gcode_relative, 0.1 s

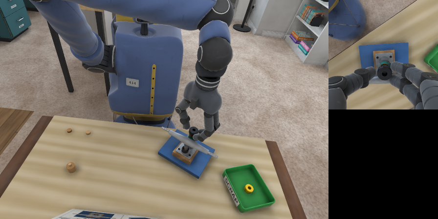R 570 193 137, -1 0 -100, 65 76 -1, 27, tips 0 -26 177, 15 24 178, -15 23 178. Camera 1000 58 625, -72 6 -69, 0 100 8

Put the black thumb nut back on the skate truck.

G91 G1 X0.4 Y-0.5 Z0.1 A0.1 B0.2 C10.4 S28.8
M100 (middle) 0.0 1.4 0.0
